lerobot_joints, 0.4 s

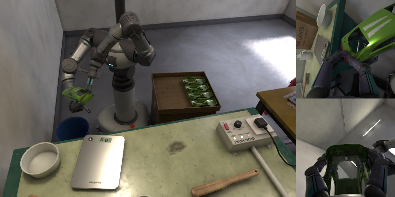R joints 74 3 57 56 77 -90 112, 378 72 806, 6 65 76, -100 9 0, 64, tips 0 -38 96, 8 37 96, -8 38 97. L joints 156 1 42 125 82 54 -26, 356 74 841, 76 21 -61, -42 -57 -71, 0, tips 0 5 97, 8 -1 96, -8 -5 97. Torso joints 105. Camera 819 663 1491, -62 -35 -70, -52 85 3
{"right_j1.pos": 73.9, "right_j2.pos": 2.5, "right_j3.pos": 56.8, "right_j4.pos": 55.7, "right_j5.pos": 77.3, "right_j6.pos": -89.9, "right_j7.pos": 112.4, "right_grip.pos": 77, "right_thumb_x.pos": 0.0, "right_thumb_y.pos": -37.7, "right_thumb_z.pos": 96.2, "right_index_x.pos": 7.6, "right_index_y.pos": 36.9, "right_index_z.pos": 96.5, "right_middle_x.pos": -7.6, "right_middle_y.pos": 38.4, "right_middle_z.pos": 96.8, "left_j1.pos": 156.4, "left_j2.pos": 1.5, "left_j3.pos": 42.5, "left_j4.pos": 125.2, "left_j5.pos": 81.8, "left_j6.pos": 53.6, "left_j7.pos": -26.0, "left_grip.pos": 0, "left_thumb_x.pos": 0.0, "left_thumb_y.pos": 4.7, "left_thumb_z.pos": 96.6, "left_index_x.pos": 7.6, "left_index_y.pos": -1.3, "left_index_z.pos": 96.3, "left_middle_x.pos": -7.6, "left_middle_y.pos": -5.4, "left_middle_z.pos": 97.0, "t1.pos": 104.5}

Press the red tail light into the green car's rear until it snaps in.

{"right_j1.pos": 74.1, "right_j2.pos": 2.7, "right_j3.pos": 56.8, "right_j4.pos": 56.0, "right_j5.pos": 77.3, "right_j6.pos": -89.7, "right_j7.pos": 112.3, "right_grip.pos": 59, "right_thumb_x.pos": 0.0, "right_thumb_y.pos": 0.2, "right_thumb_z.pos": 88.1, "right_index_x.pos": 7.6, "right_index_y.pos": 10.8, "right_index_z.pos": 92.9, "right_middle_x.pos": -7.6, "right_middle_y.pos": 4.5, "right_middle_z.pos": 92.8, "left_j1.pos": 156.4, "left_j2.pos": 1.5, "left_j3.pos": 42.5, "left_j4.pos": 125.2, "left_j5.pos": 81.8, "left_j6.pos": 53.5, "left_j7.pos": -26.0, "left_grip.pos": 8, "left_thumb_x.pos": 0.0, "left_thumb_y.pos": 11.2, "left_thumb_z.pos": 96.4, "left_index_x.pos": 7.6, "left_index_y.pos": -6.9, "left_index_z.pos": 96.2, "left_middle_x.pos": -7.6, "left_middle_y.pos": -11.1, "left_middle_z.pos": 96.9, "t1.pos": 104.6}
